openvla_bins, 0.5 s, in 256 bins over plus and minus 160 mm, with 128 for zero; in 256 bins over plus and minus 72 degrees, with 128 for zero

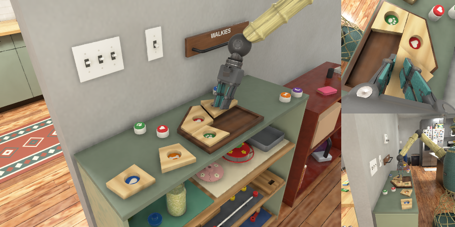R 203 -39 1029, -24 94 24, -70 -34 63, 22. Base. Camera 582, -5 -85 -52

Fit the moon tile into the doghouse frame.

127 137 130 128 128 128 29 128 128 128
